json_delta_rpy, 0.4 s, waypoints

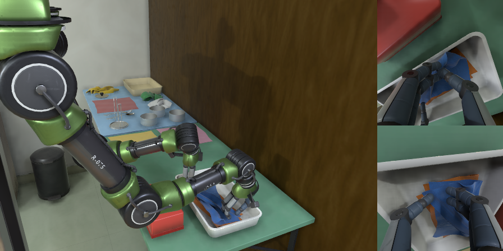R 620 -103 828, -21 17 -96, -98 -1 21, 23, tips 0 -21 145, 12 19 147, -12 19 146. L 521 54 882, 0 0 -100, 62 79 0, 0, tips 0 4 145, 12 -7 148, -12 -2 146. Base. Camera 125 -785 1523, 38 83 -40, 91 -40 3

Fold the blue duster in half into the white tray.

{"right": {"position": {"x": 0.0, "y": -0.1, "z": -0.6}, "rotation": {"roll": 0.0, "pitch": 0.1, "yaw": 0.0}, "grip": 0.19, "thumb": {"thumb_x": 0.0, "thumb_y": -1.2, "thumb_z": 0.8}, "index": {"index_x": 0.0, "index_y": 0.1, "index_z": 0.0}, "middle": {"middle_x": 0.0, "middle_y": 0.1, "middle_z": 0.0}}, "left": {"position": {"x": 10.3, "y": 4.1, "z": 5.5}, "rotation": {"roll": 0.0, "pitch": 0.1, "yaw": 0.5}, "thumb": {"thumb_x": 0.0, "thumb_y": -16.5, "thumb_z": -9.0}, "index": {"index_x": 0.0, "index_y": 16.0, "index_z": -7.7}, "middle": {"middle_x": 0.0, "middle_y": 9.5, "middle_z": -4.7}}}
